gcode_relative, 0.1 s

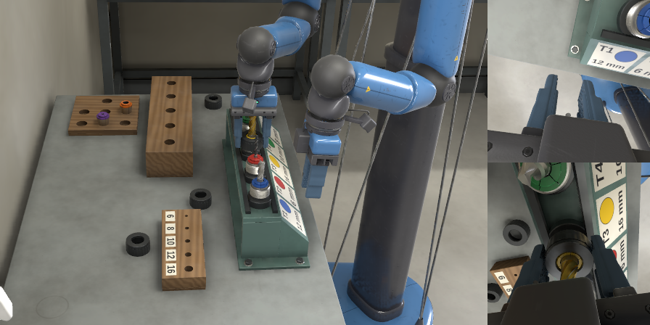R 356 12 154, 0 0 -100, -90 44 0, 49. L 377 268 197, 10 2 -99, -39 -92 -6, 26. Base. Camera 1051 1127 947, -44 -72 -54, -87 50 4

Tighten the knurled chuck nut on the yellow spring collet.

T1 G91 G1 X0.0 Y0.0 Z0.0 A0.0 B0.0 C0.0 S63.5
